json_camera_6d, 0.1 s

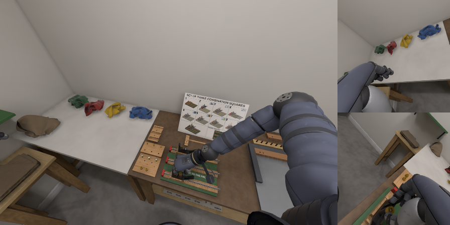R 59 318 636, -7 74 67, -100 -3 -7, 10, tips 14 29 124, 15 64 125, 6 43 74, -10 41 65, -21 39 59. L -437 102 285, 0 74 68, 24 66 -71, 96, tips 15 12 123, 21 -106 124, 4 -106 125, -13 -107 122, -28 -104 102. Base. Camera 747, 0 -74 -68
{"right": {"position": [0.059, 0.318, 0.636], "rotation": [0.028, 0.675, -0.738, -0.997, -0.031, -0.065], "gripper": 0.010, "thumb": [0.014, 0.029, 0.124], "index": [0.015, 0.064, 0.125], "middle": [0.006, 0.043, 0.074], "ring": [-0.010, 0.041, 0.065], "little": [-0.021, 0.039, 0.059]}, "left": {"position": [-0.437, 0.102, 0.285], "rotation": [0.971, -0.163, 0.175, 0.239, 0.657, -0.715], "gripper": 0.096, "thumb": [0.015, 0.012, 0.123], "index": [0.021, -0.106, 0.124], "middle": [0.004, -0.106, 0.125], "ring": [-0.013, -0.107, 0.122], "little": [-0.028, -0.104, 0.102]}, "base": [0.000, 0.000, 0.000]}

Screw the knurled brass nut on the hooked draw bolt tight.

{"right": {"position": [0.057, 0.317, 0.638], "rotation": [0.447, 0.603, -0.660, -0.892, 0.253, -0.374], "gripper": 0.011, "thumb": [0.014, 0.029, 0.124], "index": [0.015, 0.065, 0.126], "middle": [0.006, 0.043, 0.074], "ring": [-0.010, 0.041, 0.065], "little": [-0.022, 0.039, 0.059]}, "left": {"position": [-0.438, 0.102, 0.286], "rotation": [0.971, -0.163, 0.174, 0.239, 0.657, -0.715], "gripper": 0.096, "thumb": [0.015, 0.012, 0.123], "index": [0.021, -0.106, 0.124], "middle": [0.004, -0.106, 0.125], "ring": [-0.013, -0.107, 0.122], "little": [-0.028, -0.104, 0.102]}, "base": [0.000, 0.000, 0.000]}
